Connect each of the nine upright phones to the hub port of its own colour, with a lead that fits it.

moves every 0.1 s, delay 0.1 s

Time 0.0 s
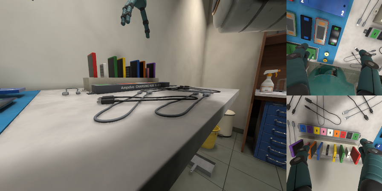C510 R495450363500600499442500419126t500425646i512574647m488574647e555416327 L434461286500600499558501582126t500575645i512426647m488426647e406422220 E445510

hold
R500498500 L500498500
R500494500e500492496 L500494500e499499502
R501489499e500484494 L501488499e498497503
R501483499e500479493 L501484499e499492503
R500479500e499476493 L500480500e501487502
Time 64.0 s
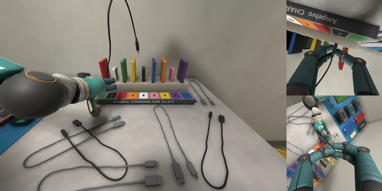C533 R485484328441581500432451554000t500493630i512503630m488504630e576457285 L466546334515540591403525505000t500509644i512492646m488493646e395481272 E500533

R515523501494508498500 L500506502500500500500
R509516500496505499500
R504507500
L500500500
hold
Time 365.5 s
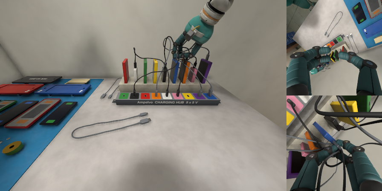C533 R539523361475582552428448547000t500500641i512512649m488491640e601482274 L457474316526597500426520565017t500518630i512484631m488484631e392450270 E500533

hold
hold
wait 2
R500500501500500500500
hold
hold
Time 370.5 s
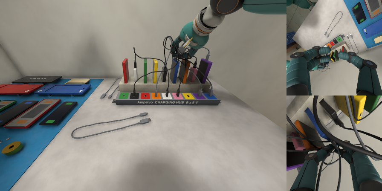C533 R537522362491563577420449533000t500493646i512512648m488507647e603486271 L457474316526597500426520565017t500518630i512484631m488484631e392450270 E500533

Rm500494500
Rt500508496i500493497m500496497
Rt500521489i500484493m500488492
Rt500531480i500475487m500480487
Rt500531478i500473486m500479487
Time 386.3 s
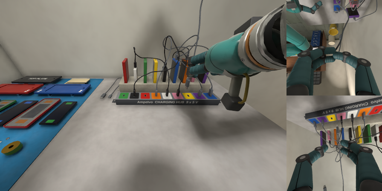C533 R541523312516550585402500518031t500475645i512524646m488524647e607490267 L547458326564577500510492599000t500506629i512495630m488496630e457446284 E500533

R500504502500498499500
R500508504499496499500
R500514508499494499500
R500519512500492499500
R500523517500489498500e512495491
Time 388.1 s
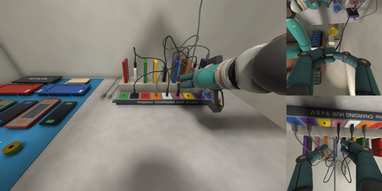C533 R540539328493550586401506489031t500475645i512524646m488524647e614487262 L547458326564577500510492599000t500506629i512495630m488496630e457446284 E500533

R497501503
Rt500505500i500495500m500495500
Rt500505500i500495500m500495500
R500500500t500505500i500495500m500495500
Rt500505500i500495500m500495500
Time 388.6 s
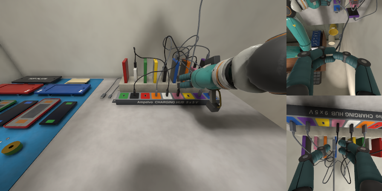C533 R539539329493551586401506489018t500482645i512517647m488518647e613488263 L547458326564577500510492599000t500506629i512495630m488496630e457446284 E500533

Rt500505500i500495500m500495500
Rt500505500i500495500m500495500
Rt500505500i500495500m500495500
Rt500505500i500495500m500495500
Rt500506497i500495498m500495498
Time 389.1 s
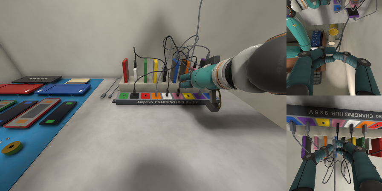C533 R539539329493550586401506489006t500488646i512511647m488512647e613488263 L547458326564577500510492599000t500506629i512495630m488496630e457446284 E500533

Rt500520489i500484492m500484492
Rt500531479i500475486m500474486
Rt500534476i500473484m500472484
Ri500472484m500471483
hold
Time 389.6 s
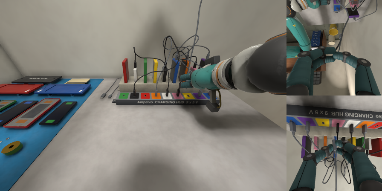C533 R539539329493550586401506489001t500491644i512510646m488510646e613488263 L547458326564577500510492599000t500506629i512495630m488496630e457446284 E500533

hold
R504501501500500502500t500532478 L498503500496495500500
R509502503501500504500 L495506500491489500500
R515506506501501506500 L491510501484481500500
R519511508501502507500 L488513501478475501500
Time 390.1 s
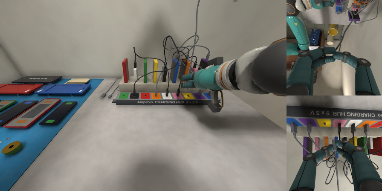C533 R541540329491550586401502489001t500491644i512510646m488510646e615488261 L545460326564577500499501600000t500506629i512495630m488496630e456447284 E500533

R516517509501502507500 L485516501474470501500e482507504
R512519509501502506500 L485517500473468501500e480507504
R506516507 L484517501473467502500e481508503
R502513504500500501500 L484519501472467502500e482509503
R500506502 L485517501473466501500
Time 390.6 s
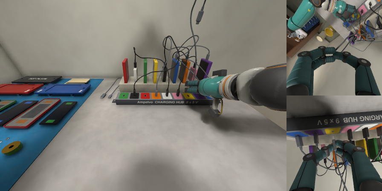C533 R548548334489548587401493492001t500491644i512510646m488510646e619491256 L537469327562579499446543572000t500506629i512495630m488496630e446451286 E500533

L485517501473466501500
L485517500473466501500
R500500500 L485518500473466502500
L485517501474466502500
L485517501474466501500e484504499
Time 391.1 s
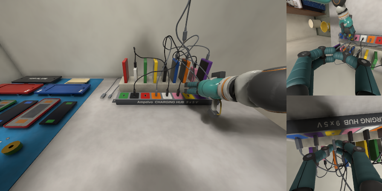C533 R548549334489548587401493492001t500491644i512510646m488510646e618492256 L529478327560580499420560501000t500506629i512495630m488496630e437456287 E500533

L485516501475467501500
L486515501477470501500
L490513500483477501500
L494508500489484501500
L497503500494492501500
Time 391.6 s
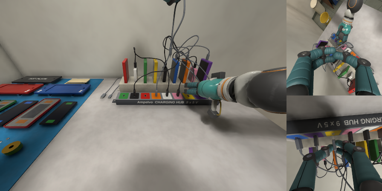C533 R548549334489548587401493492001t500491644i512510646m488510646e618492256 L522486327558581499434546440000t500506629i512495630m488496630e430459287 E500533

hold
L500500500500500500500
hold
hold
hold
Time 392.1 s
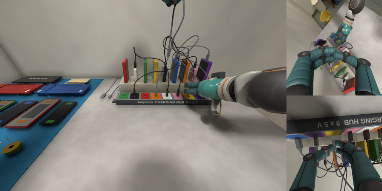C533 R548549334489548587401493492001t500491644i512510646m488510646e618492256 L522486327558582499437544436000t500506629i512495630m488496630e429459287 E500533

hold
hold
hold
R499501500499502501500
R499503500499504501500
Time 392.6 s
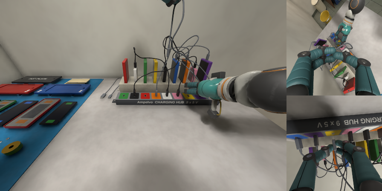C533 R548549334489548587401492492001t500491644i512510646m488510646e618492256 L522486327558582499437544436000t500506629i512495630m488496630e429459287 E500533

R499505500
R500507500
R501506501500501500500
R501505500
R501504500t500531479i500471483m500470482
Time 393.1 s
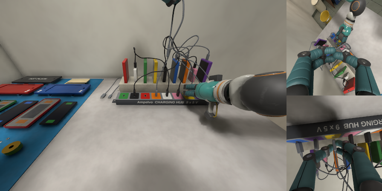C533 R548551334492548587400491496001t500491644i512510646m488510646e617495256 L522486327558582499437544436000t500506629i512495630m488496630e429459287 E500533

R500504500
hold
hold
hold
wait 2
R501504500499497500500
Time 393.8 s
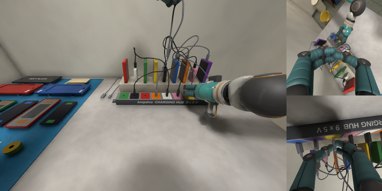C533 R547552334492548587400492496001t500491644i512509646m488510646e616495256 L522487327558582499437544436000t500506629i512495630m488496630e429459287 E500533

R502505500499494500500
R502508500e503497499
R501511500e500501500
R501514500e498505500
R501515499
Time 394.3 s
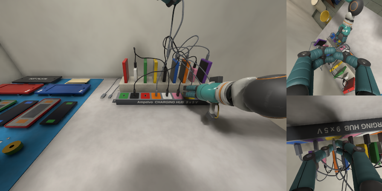C533 R548552334488547587401491491001t500491644i512509646m488510646e618494256 L522486327558582499437544436000t500506629i512495630m488496630e429459287 E500533

R502515499t500533477i500473485m500472484
R501510500
R501505500
R501501500
R501500500
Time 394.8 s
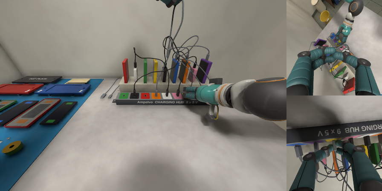C533 R548553334488548587401491491001t500491644i512510646m488510646e618494256 L522487327558582499437544436000t500506629i512495630m488496630e429459287 E500533

hold
hold
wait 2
Rt500526484i500478489m500478489
Rt500509496i500492497m500492497
Rt500499500i500501500m500501500
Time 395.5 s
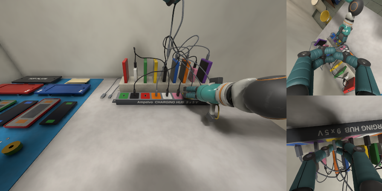C533 R548553334488549587401491491002t500491644i512510646m488511646e618494255 L522486327558582499437544436000t500506629i512495630m488496630e429459287 E500533

R500501500t500498500i500502500m500502500
Rt500497500i500502500m500502500
Rt500496500i500503500m500503500
Rt500493500i500506499m500505499
Rt500494501i500505500
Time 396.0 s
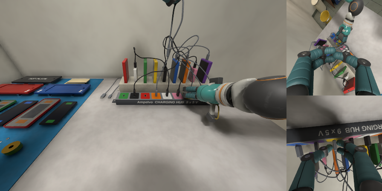C533 R548553334488549587401492491011t500487644i512514647m488515647e618494255 L522486327558582499437544436000t500506629i512495630m488496630e429459287 E500533

Ri500503500m500503500
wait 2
Rt500499500
R500499499
R501495493
R501489486
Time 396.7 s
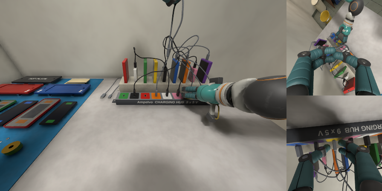C533 R548553333488549587401491491020t500481645i512518646m488518647e618494255 L522486327558582499437544436000t500506629i512495630m488496630e429459287 E500533

R500479476
R497468469
R489460469499501502500e506482500
R480456474497503505500e497483510
R473453481494506508500e487486520
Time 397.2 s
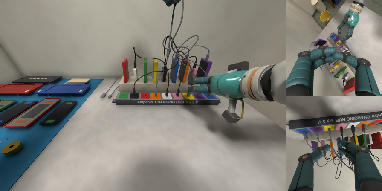C533 R545537320488549586401489492020t500481645i512518646m488518647e622487253 L522486327558582499437544436000t500506629i512495630m488496630e429459287 E500533

R469452486493509510500e479488528
R468452489492511511500
R468452492491511512500
R470453496492511512500
R475456500493510511500
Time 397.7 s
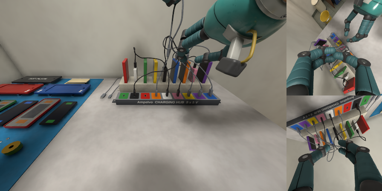C533 R529512313492559580405470512020t500481645i512518646m488518647e611481267 L522486327558582499437544436000t500506629i512495630m488496630e429459287 E500533

R484467503494508508500
R491478505496506505500
R496489503
hold
hold
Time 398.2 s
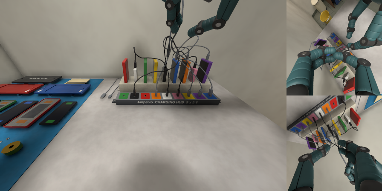C533 R522499315494564577411462525020t500481645i512518646m488518647e599475276 L522486327558582499437544436000t500506629i512495630m488496630e429459287 E500533

hold
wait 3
R497505503499503500500t500494500i500506500m500505500
R493510506499506500500
R490516511500511499500e475503513
R489520516500515499500m500502500e469495515
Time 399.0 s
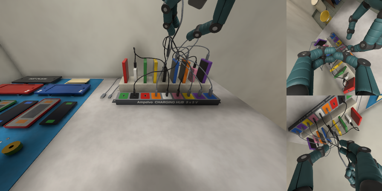C533 R521501316497565576412462529028t500477645i512522646m488522647e596476277 L522486327558582499437544436000t500506629i512495630m488496630e429459287 E500533

R490521521500517499500e468488514
R493519523500517499500e470486512
R497514519500513499500e479489508
R501508513500508500500e489493504
R502502507501504500500e496496501
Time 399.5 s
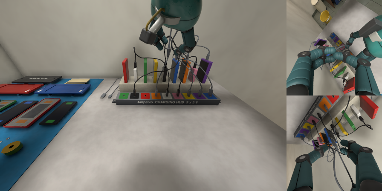C533 R518511326520564574423464552031t500475645i512524647m488523647e581471284 L522486327558582499437544436000t500506629i512495630m488496630e429459287 E500533

Re499499500
hold
hold
hold
hold
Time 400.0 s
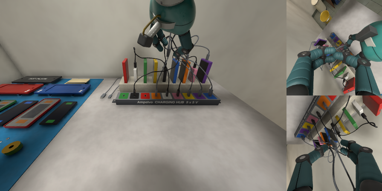C533 R518511328523564574424464555031t500475645i512524647m488523647e580470284 L522486327558582499437544436000t500506629i512495630m488496630e429459287 E500533

hold
R499499500t500505500i500495500m500495500e500496501
R498498500e499492501
Rt500505500i500495500m500495500e499494500
Rt500505500i500495500m500495500
Rt500505500i500495500m500495500
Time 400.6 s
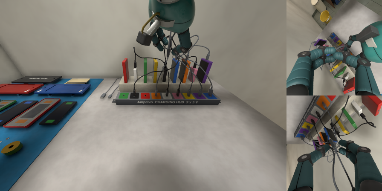C533 R518511328523563574424464555022t500480645i512519647m488519647e580468285 L522486327558582499437544436000t500506629i512495630m488496630e429459287 E500533

Rt500505500i500495500m500495500
Rt500505500i500495500m500495500
R500500499t500505500i500495500m500495500
Rt500505500i500495500m500495500
Rt500505500i500495500m500494500
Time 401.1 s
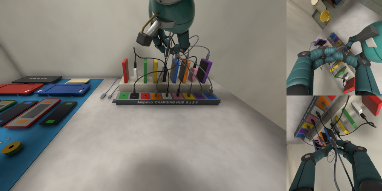C533 R518511327523564574424464555008t500487645i512512647m488512647e580468284 L522487327558582499437544436000t500506629i512495630m488496630e429459287 E500533

Rt500505500i500495500m500494500
Rt500501500i500499500m500494500
Rm500494499
Rt500503499i500497499m500498499
Rt500515493i500488495m500490495
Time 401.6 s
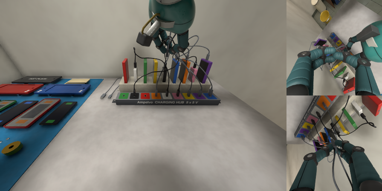C533 R518511327523564574424464555001t500489646i512509647m488505647e580469284 L522487327558582499437544436000t500506629i512495630m488496630e429459287 E500533

Rt500526485i500479490m500482489
Rt500532478i500473485m500476485
Rm500479487
Rt500529480m500484490
Rt500528481
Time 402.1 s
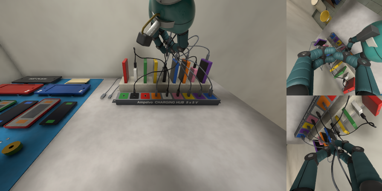C533 R518511327523564574424464555000t500495644i512509647m488497642e580469284 L522487327558582499437544436000t500506629i512495630m488496630e429459287 E500533

Rm500485491
Lt500497497i500501498m500501498
Lt500505500i500494500m500494500
Lt500511501i500489501m500489501
Lt500511501i500490501m500488501
Rt500526483i500475487m500487493 Lm500493501
Rt500521488i500479490m500491496
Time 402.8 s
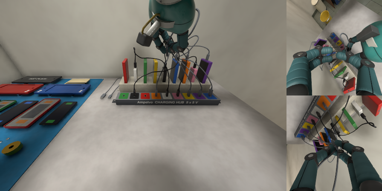C533 R518511327523564574424464555000t500495644i512509647m488496642e580469284 L522486327558582499437544436010t500514629i512487631m488487630e429459287 E500533

Rt500516492i500484493m500495498
Rt500513494i500486494m500497499
hold
L499499500
L493494500
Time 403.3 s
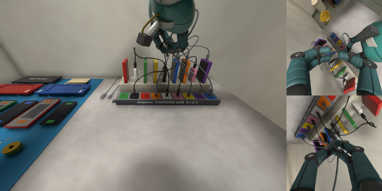C533 R518511327523564574424464555000t500494645i512509647m488497643e580469284 L522486327558582499437544436016t500517629i512484631m488485631e429459287 E500533

R500500501 L485487499
R499499505499499501500 L471480498503504501500
R499499512497498502500 L459476496507511503500
R498500521495496503500 L451479494513520506500e470486491
R496500529493495504500 L447486491518528509500e468488489
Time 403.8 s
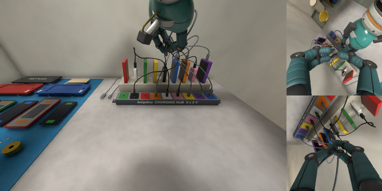C533 R518511330521565573424464554000t500494645i512509647m488497643e580468284 L510479327556583500432546443016t500517629i512484631m488485631e421456285 E500533

R495500537491493506500 L444493490519533510500e468493488
R495499542491492507500 L444495489519536511500
R496503543492493506500 L444499488518538511500
R496506541494494505500 L444500488517539511500
R495508534497495503500t500516491i500484493m500495497 L445501489515538511500
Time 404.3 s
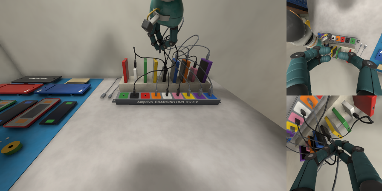C533 R516512349507577563422465552000t500493645i512509647m488497643e581468284 L481474321541591500409541509016t500517629i512484631m488485631e404452278 E500533

R495509526499496502500t500520488i500482491m500493496e489502502 L450500489513535510500
R495508516t500524486i500481490m500492495 L462500491509527507500
R495505509t500527483i500479488m500490494 L475501495505518505500
R495503504t500530481i500477487m500489493 L488502498502509503500
Rt500532479i500475486m500487492 L496501500
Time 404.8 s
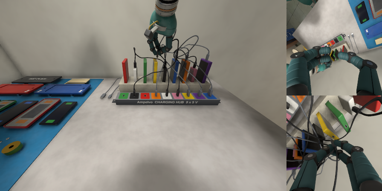C533 R515519361502580559421465550000t500492646i512507647m488493641e577471285 L457474317527596500425521563016t500517629i512484631m488485631e393452271 E500533

Rt500532478m500488492
hold
L500501501500500500500
Rt500532479
hold
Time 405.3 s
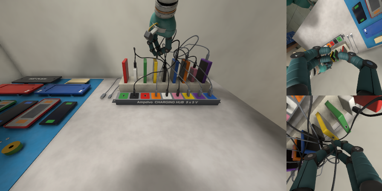C533 R515519361502580560421465550000t500492645i512506646m488492641e577471285 L457474317526597500426520565016t500517629i512484631m488485631e393452271 E500533

L499500500
hold
hold
R496494503496501501500
R496491504492502502500
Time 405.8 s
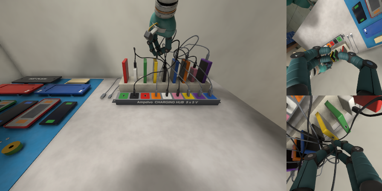C533 R515519361502580560420465549000t500492645i512507646m488492641e577471285 L457474317526597500426520565016t500517629i512484631m488485631e393452271 E500533

R493491504494501502500
R490494505
R488495505
R487494505
R491494503
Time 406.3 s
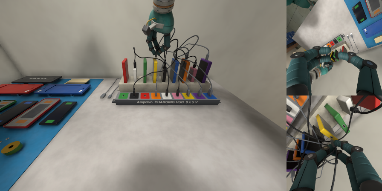C533 R514518363502586552422469555000t500492646i512506646m488492641e572470286 L457474317526597500426520565016t500517629i512484631m488485631e392452271 E500533

R495496500
R498497498
R498497497
R498497498
R497498500501500500500
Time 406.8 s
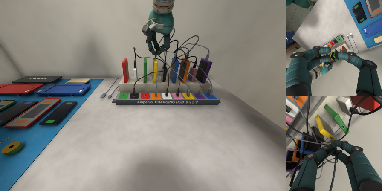C533 R514518362501585552422468554000t500492645i512506646m488491640e573470286 L456474316526597500426520565016t500517629i512484631m488485631e392452271 E500533

R497498500
hold
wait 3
R497498500
R497499500
R497500500
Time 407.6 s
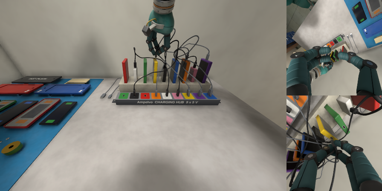C533 R514519362502585552422468554000t500492645i512506647m488491641e573470286 L457475317526597500426520565016t500517629i512484631m488485631e393452271 E500533

R497501500
R498502500501498501500
R499502500501497501500
R499501500
R498501500
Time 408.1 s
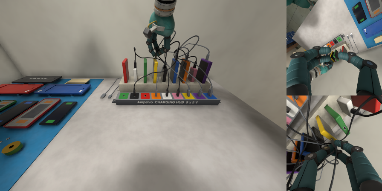C533 R514520362500585553421467552000t500493645i512507647m488492641e574471286 L456475317526597500426520565016t500517629i512484631m488485631e393452271 E500533

hold
hold
hold
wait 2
R499503500500499502500t500534476i500472483m500487491
R500507500500497503500t500534475i500471483m500486491
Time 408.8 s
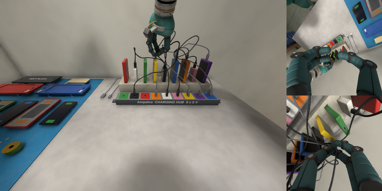C533 R514520362499585553421467552000t500493645i512507647m488492641e574471286 L457475317526597500426520565016t500517629i512484631m488485631e393453271 E500533

R500509500500497503500t500534475i500471482m500486490
R500511500500497503500
R501513500500497503500
R501514500500497503500
R501514500
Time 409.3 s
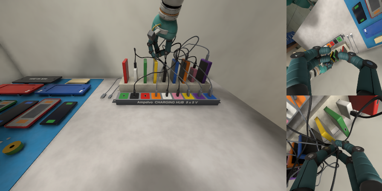C533 R515522362490584553421461548000t500496643i512509647m488492640e578474285 L456475317526597500426520565016t500517629i512484631m488485631e393453271 E500533

R500509500
R498502500499502497500
R496496500499504495500
R496495500500504496500
hold
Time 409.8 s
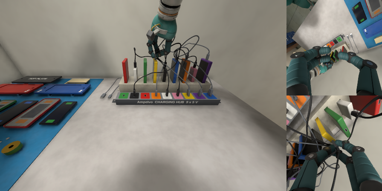C533 R514522362494585552422463550000t500497643i512510647m488491640e578474285 L457475317526597500426520565016t500517629i512484631m488485631e393453271 E500533

hold
hold
hold
Rt500530478
Rt500525483i500474486m500492495
Rt500504496i500493495m500512503
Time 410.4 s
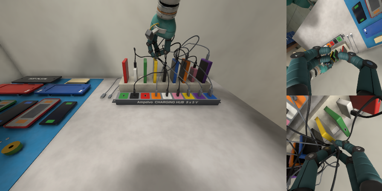C533 R514521362495585553422464551000t500496643i512510647m488491640e577473285 L456474316526597500426520565016t500517629i512484631m488485631e393452271 E500533

Rt500479502i500515499m500533506
Rt500472502i500521500m500538506
Rt500471502i500523500m500539505
Rt500486500i500512500m500518501
Rt500496500i500504500m500505500
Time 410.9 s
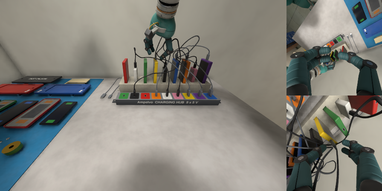C533 R514521362495584553422463550045t500468645i512530646m488530646e576473285 L456475317526597500426520565016t500517629i512484631m488485631e393452271 E500533

hold
hold
Rt500501500
R501495497
R501488493
R502477483500499499500 L500500500
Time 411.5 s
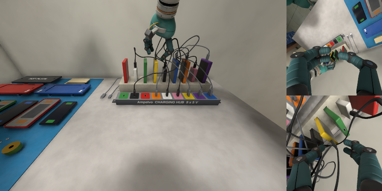C533 R514520362495584553422463550047t500468645i512532647m488532646e577473285 L457475317526597500426520565016t500517629i512484631m488485631e393452271 E500533

R503468471e518480496
R505470458502495496500
R506481448505490492500
R508492442508485487500
R511499440509480482500
